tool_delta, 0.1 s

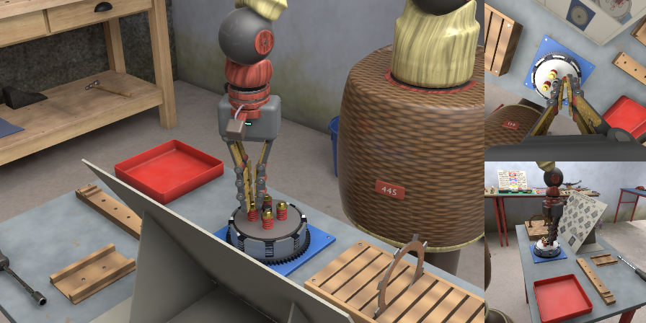R 0 523 814, 1 100 1, -98 0 21, 6. Camera 620, -2 49 87, 100 3 0

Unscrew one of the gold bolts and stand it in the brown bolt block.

R500500501500500490494
